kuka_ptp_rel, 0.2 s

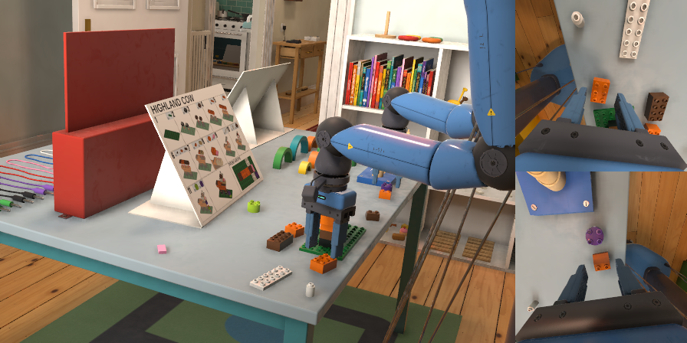R joints 35 -12 105 0 -92 -134, 310 -375 48, 0 0 -100, -99 -16 0, 52. L joints -17 -21 112 0 -91 -89, 291 151 48, 0 0 -100, 96 -27 0, 52. Torso joints 733. Base. Camera -66 1207 520, 42 -86 -29, -89 -46 7

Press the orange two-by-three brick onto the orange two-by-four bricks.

L: PTP_REL {A1 0.02, A2 0.08, A3 -1.90, A4 0.00, A5 1.81, A6 -0.03}
